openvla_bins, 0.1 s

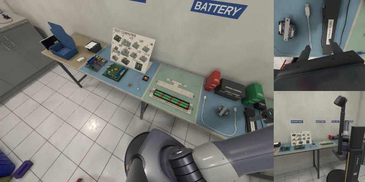R 746 180 562, 1 54 84, 98 14 -10, 67. Base. Head 36 58. Camera 1480, 0 -53 -85

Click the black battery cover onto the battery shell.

138 136 135 128 135 140 156 128 128 128 128 128
